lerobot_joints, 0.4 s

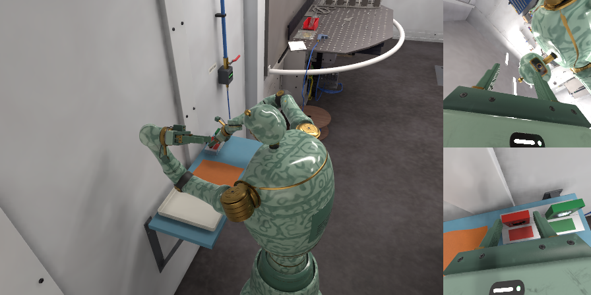R joints 109 44 -125 95 -143 35 -122, 657 -230 867, 67 19 -72, 30 -95 2, 66. L joints 81 -4 15 108 -64 120 7, 245 218 1339, -91 -41 4, 32 -76 -56, 70. Torso joints 261. Base. Camera -419 832 2017, 54 -57 -62, -76 -65 -6
{"right_j1.pos": 109.0, "right_j2.pos": 44.0, "right_j3.pos": -124.5, "right_j4.pos": 95.4, "right_j5.pos": -143.5, "right_j6.pos": 35.3, "right_j7.pos": -122.3, "right_grip.pos": 60, "left_j1.pos": 80.6, "left_j2.pos": -4.5, "left_j3.pos": 15.4, "left_j4.pos": 108.0, "left_j5.pos": -63.8, "left_j6.pos": 119.7, "left_j7.pos": 6.6, "left_grip.pos": 64, "t1.pos": 260.7, "forward.pos": 0.0, "left.pos": 0.0, "turn_left.pos": 0.0}

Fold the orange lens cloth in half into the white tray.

{"right_j1.pos": 109.0, "right_j2.pos": 44.0, "right_j3.pos": -124.5, "right_j4.pos": 95.4, "right_j5.pos": -143.4, "right_j6.pos": 35.2, "right_j7.pos": -122.3, "right_grip.pos": 60, "left_j1.pos": 75.3, "left_j2.pos": -4.6, "left_j3.pos": 0.5, "left_j4.pos": 108.4, "left_j5.pos": -78.2, "left_j6.pos": 122.5, "left_j7.pos": -8.7, "left_grip.pos": 64, "t1.pos": 260.6, "forward.pos": 0.0, "left.pos": 0.0, "turn_left.pos": 0.0}
